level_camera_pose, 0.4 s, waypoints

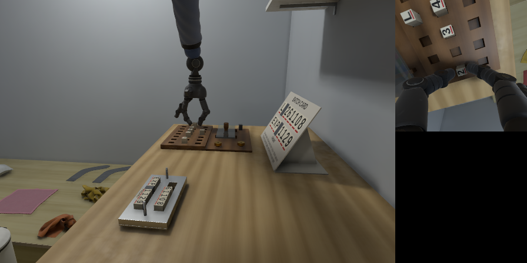R -14 276 1157, -1 100 0, -86 -1 51, 71, tips 0 -24 176, 15 20 178, -15 118 160. Base. Camera 1122, 0 27 96, 100 1 0
R496569539499600500414499551071t500500500i500500500m500500500 B500500500

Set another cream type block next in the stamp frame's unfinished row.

R497569539499600500414500552063t500506500i500496500
